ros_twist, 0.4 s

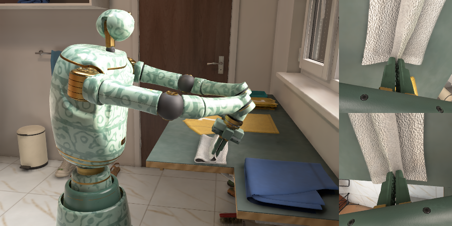R 563 -119 840, -41 0 -91, 91 1 -41, 4. L 573 121 842, -41 0 -91, -91 1 41, 4. Base. Camera 559 -1251 1289, -15 96 -26, 99 16 1

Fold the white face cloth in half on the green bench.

right_twist: {linear: {x: 0.002, y: 0.001, z: 0.010}, angular: {x: 0.01, y: 0.02, z: -0.01}}
right_gripper: {position: 0.034}
left_twist: {linear: {x: 0.003, y: 0.000, z: 0.011}, angular: {x: 0.00, y: 0.01, z: 0.00}}
left_gripper: {position: 0.034}
cmd_vel: {linear: {x: 0.000, y: 0.000}, angular: {z: 0.000}}
